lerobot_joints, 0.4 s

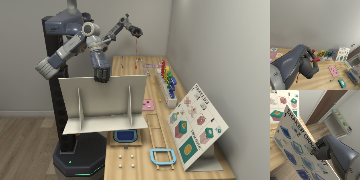R joints 107 83 -50 103 65 -110 42, 265 -567 1222, -5 9 -99, 46 -88 -10, 0, tips 18 47 122, 21 59 126, 3 53 124, -12 49 120, -28 54 110. L joints 61 51 -28 88 92 -92 28, 493 288 1222, -1 -90 -44, -100 1 0, 1, tips 18 -36 105, 18 -59 107, 6 -45 63, -10 -43 55, -22 -42 51. Torso joints 672. Base. Camera 338 -1495 1667, 8 88 -47, 100 -7 4
{"right_j1.pos": 106.7, "right_j2.pos": 83.3, "right_j3.pos": -49.5, "right_j4.pos": 102.7, "right_j5.pos": 64.7, "right_j6.pos": -110.4, "right_j7.pos": 42.3, "right_grip.pos": 0, "right_thumb_x.pos": 18.1, "right_thumb_y.pos": 46.7, "right_thumb_z.pos": 122.2, "right_index_x.pos": 20.5, "right_index_y.pos": 59.1, "right_index_z.pos": 125.6, "right_middle_x.pos": 2.7, "right_middle_y.pos": 53.1, "right_middle_z.pos": 124.5, "right_ring_x.pos": -12.1, "right_ring_y.pos": 48.9, "right_ring_z.pos": 119.9, "right_little_x.pos": -28.0, "right_little_y.pos": 53.7, "right_little_z.pos": 109.6, "left_j1.pos": 61.0, "left_j2.pos": 50.9, "left_j3.pos": -27.8, "left_j4.pos": 87.7, "left_j5.pos": 92.4, "left_j6.pos": -91.9, "left_j7.pos": 27.6, "left_grip.pos": 1, "left_thumb_x.pos": 17.8, "left_thumb_y.pos": -36.2, "left_thumb_z.pos": 105.3, "left_index_x.pos": 18.4, "left_index_y.pos": -59.2, "left_index_z.pos": 107.1, "left_middle_x.pos": 6.5, "left_middle_y.pos": -44.7, "left_middle_z.pos": 63.0, "left_ring_x.pos": -10.1, "left_ring_y.pos": -43.4, "left_ring_z.pos": 55.5, "left_little_x.pos": -21.9, "left_little_y.pos": -41.6, "left_little_z.pos": 50.7, "t1.pos": 672.2, "forward.pos": 0.0, "left.pos": 0.0, "turn_left.pos": 0.0}

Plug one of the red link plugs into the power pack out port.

{"right_j1.pos": 106.6, "right_j2.pos": 83.6, "right_j3.pos": -49.3, "right_j4.pos": 103.0, "right_j5.pos": 65.0, "right_j6.pos": -110.7, "right_j7.pos": 42.7, "right_grip.pos": 0, "right_thumb_x.pos": 11.2, "right_thumb_y.pos": 75.9, "right_thumb_z.pos": 104.0, "right_index_x.pos": 19.2, "right_index_y.pos": 31.3, "right_index_z.pos": 111.5, "right_middle_x.pos": 4.5, "right_middle_y.pos": 42.6, "right_middle_z.pos": 118.5, "right_ring_x.pos": -11.1, "right_ring_y.pos": 44.9, "right_ring_z.pos": 117.9, "right_little_x.pos": -27.5, "right_little_y.pos": 53.2, "right_little_z.pos": 109.6, "left_j1.pos": 61.1, "left_j2.pos": 50.9, "left_j3.pos": -27.7, "left_j4.pos": 87.2, "left_j5.pos": 92.5, "left_j6.pos": -92.0, "left_j7.pos": 27.1, "left_grip.pos": 0, "left_thumb_x.pos": 19.9, "left_thumb_y.pos": -50.0, "left_thumb_z.pos": 97.4, "left_index_x.pos": 21.4, "left_index_y.pos": -45.6, "left_index_z.pos": 98.9, "left_middle_x.pos": 6.5, "left_middle_y.pos": -44.5, "left_middle_z.pos": 63.2, "left_ring_x.pos": -10.3, "left_ring_y.pos": -43.7, "left_ring_z.pos": 55.2, "left_little_x.pos": -21.5, "left_little_y.pos": -41.5, "left_little_z.pos": 50.9, "t1.pos": 672.2, "forward.pos": -1.0, "left.pos": -94.0, "turn_left.pos": -0.3}
